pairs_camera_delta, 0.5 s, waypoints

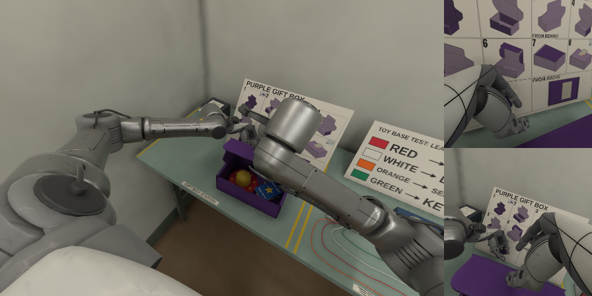R 108 -30 575, -28 45 85, 51 -67 53, 26, tips 14 21 135, 17 81 136, 7 47 80, -11 44 71. L 137 3 808, 48 84 24, -58 51 -63, 10, tips 15 -32 134, 16 -69 136, 7 -47 80, -11 -44 71. Base. Head 33 46. Camera 659, 0 -70 -72

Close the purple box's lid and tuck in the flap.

R: position x=-15 y=+60 z=+26 thumb thumb_x=+0 thumb_y=+0 thumb_z=+0 index index_x=+0 index_y=+0 index_z=+0 middle middle_x=+0 middle_y=+0 middle_z=+0 ring ring_x=+0 ring_y=-1 ring_z=-1 | L: position x=-10 y=+11 z=-3 rotation rx=+0.1 ry=-0.5 rz=+0.0 grip=+1 thumb thumb_x=+0 thumb_y=+0 thumb_z=+0 index index_x=+0 index_y=+0 index_z=+0 middle middle_x=+0 middle_y=+0 middle_z=+0 ring ring_x=+0 ring_y=+0 ring_z=+0 | base forward=+0 left=+0 turn_left=+0.0
